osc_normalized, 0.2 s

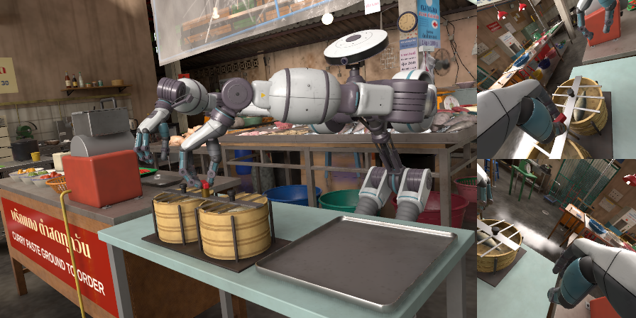R 881 -381 214, 0 0 -100, 100 0 0, 34, tips 21 31 153, 30 85 154, 6 85 154. L 959 -45 173, 1 0 -100, -66 75 -1, 8, tips 25 -43 153, 27 -74 156, 6 -69 153. Base. Camera 1598 749 379, -69 -71 -15, -70 71 -11

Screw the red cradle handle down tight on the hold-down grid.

[0.000, 0.000, 0.000, 0.000, 0.000, 0.000, 0.43, 0.000, 0.000, 0.000, 0.000, 0.000, 0.000, 0.000, 0.000, 0.000, 0.002, 0.001, -0.006, 0.000, 0.005, -0.190, 1.00, 0.000, 0.000, 0.000, 0.000, 0.000, 0.000, 0.000, 0.000, 0.000, 0.000, 0.000, 0.000]
